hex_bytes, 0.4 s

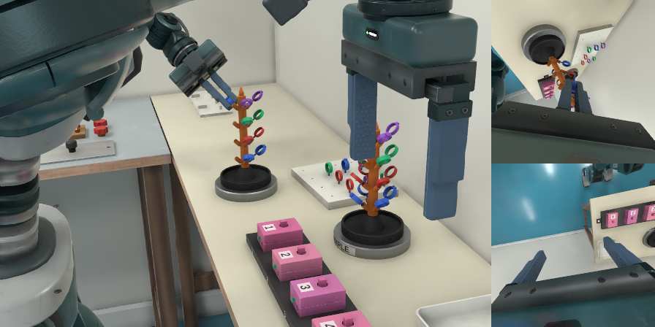R 107 191 452, 0 100 0, -27 0 96, 110. L -48 350 1213, 64 61 -48, 76 -59 26, 8. Base. Camera 515, -2 37 93, 100 5 0

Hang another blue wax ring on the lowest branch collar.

80080080080080080000068B4F096E6F77EA9A4F34800800800
